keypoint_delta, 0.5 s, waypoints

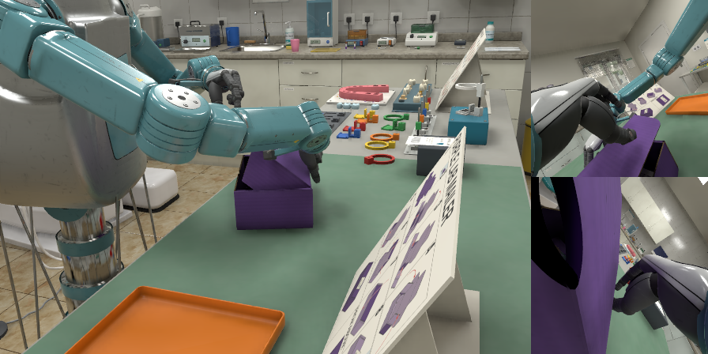R 93 383 1071, 18 93 33, 5 -34 94, 10, tips 15 29 124, 15 65 126, 6 44 74. L -85 239 1054, 17 69 -70, -49 68 55, 34, tips 15 -13 125, 15 -81 125, 6 -43 74. Base. Camera 1300, -2 34 94, 100 5 0

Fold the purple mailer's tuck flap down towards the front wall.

R493500503500498505500501496t501500500i500500500m500500500 L513552506501498495502497497t500500500m500500500 B500500500
